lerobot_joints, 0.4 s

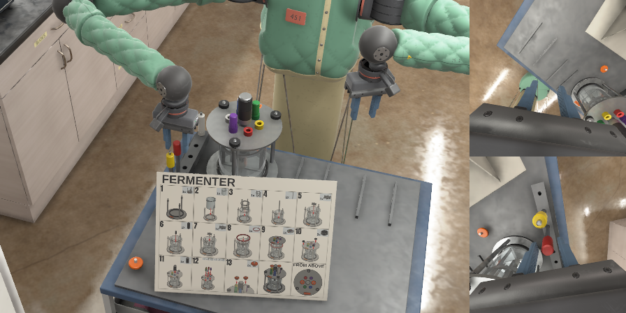R joints 94 55 -91 114 -88 91 61, 712 -256 167, 0 0 -100, -4 -100 0, 39. L joints 101 56 -83 127 104 -99 -80, 588 212 290, 0 0 -100, 46 -89 0, 40. Torso joints 712. Base. Camera 1897 184 1304, -71 -17 -68, -25 97 2
{"right_j1.pos": 94.2, "right_j2.pos": 54.9, "right_j3.pos": -91.4, "right_j4.pos": 113.9, "right_j5.pos": -87.7, "right_j6.pos": 90.7, "right_j7.pos": 60.9, "right_grip.pos": 35, "left_j1.pos": 101.1, "left_j2.pos": 56.1, "left_j3.pos": -83.2, "left_j4.pos": 127.3, "left_j5.pos": 104.3, "left_j6.pos": -98.7, "left_j7.pos": -80.0, "left_grip.pos": 36, "t1.pos": 712.4, "forward.pos": 0.0, "left.pos": 0.0, "turn_left.pos": 0.0}

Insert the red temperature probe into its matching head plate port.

{"right_j1.pos": 94.2, "right_j2.pos": 54.8, "right_j3.pos": -91.3, "right_j4.pos": 113.6, "right_j5.pos": -87.4, "right_j6.pos": 90.9, "right_j7.pos": 61.2, "right_grip.pos": 0, "left_j1.pos": 101.1, "left_j2.pos": 56.1, "left_j3.pos": -83.2, "left_j4.pos": 127.2, "left_j5.pos": 104.3, "left_j6.pos": -98.7, "left_j7.pos": -80.0, "left_grip.pos": 36, "t1.pos": 712.4, "forward.pos": 0.0, "left.pos": 0.0, "turn_left.pos": 0.0}
